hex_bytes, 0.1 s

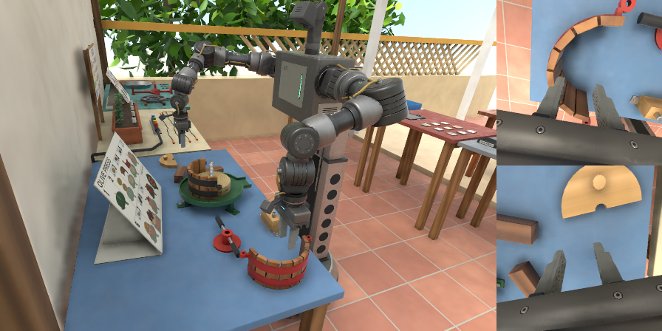R -298 530 1342, 0 100 0, -40 0 92, 40. L 133 519 638, 0 100 0, -37 0 93, 40. Base. Camera 1471, 2 43 90, 100 -5 0

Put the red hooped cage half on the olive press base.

8E288F87A800800800A2A80975880C800800800A1C800800800
